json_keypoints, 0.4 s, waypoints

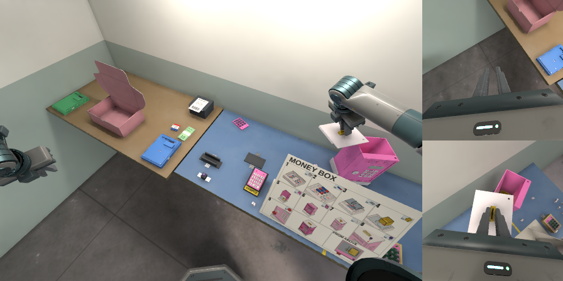R 600 -610 274, 7 -53 -84, -99 -13 0, 15. L 515 504 291, 43 25 -87, 51 -86 0, 20. Base. Camera 131 -8 856, 63 -7 -78, -10 -99 0
{"right": {"points": [591.2, -546.3, 375.4, 617.0, -607.6, 274.0, 582.3, -612.3, 274.0]}, "left": {"points": [464.0, 473.5, 394.9, 525.4, 487.0, 290.8, 505.0, 521.0, 290.7]}, "base": [0.0, 0.0, 0.000]}

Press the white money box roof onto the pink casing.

{"right": {"points": [567.6, -637.6, 357.5, 567.7, -703.4, 256.2, 539.9, -697.5, 256.3]}, "left": {"points": [463.9, 473.1, 395.1, 525.3, 486.6, 291.0, 504.9, 520.7, 290.9]}}
